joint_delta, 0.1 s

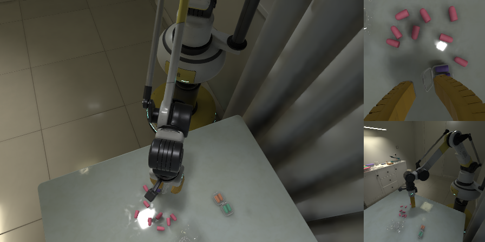R joints -13 48 130 3 89 9, 661 160 60, 1 5 -100, 8 -100 -5, 30. Torso joints 42. Camera 854 215 852, -48 -11 -87, -37 92 9

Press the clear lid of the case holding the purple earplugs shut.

R498505495499508521499
